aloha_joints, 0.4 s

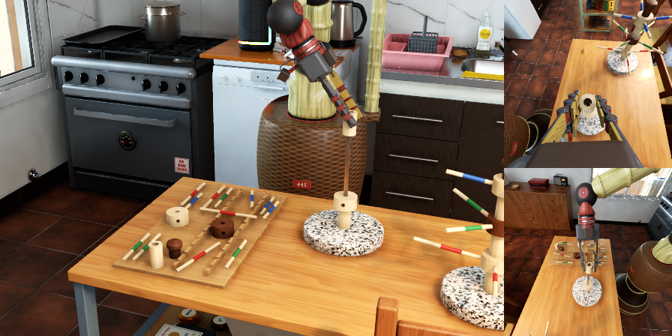R joints -1 8 29 80 38 69 -107, 613 172 324, -3 57 -82, 100 3 -1, 30. Torso joints 180. Base. Camera 2093 287 795, -90 -21 -38, -23 97 0
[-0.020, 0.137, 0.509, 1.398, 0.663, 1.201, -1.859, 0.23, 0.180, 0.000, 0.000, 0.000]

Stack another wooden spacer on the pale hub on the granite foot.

[-0.020, 0.150, 0.535, 1.409, 0.676, 1.162, -1.892, 0.00, 0.180, 0.000, 0.000, 0.000]
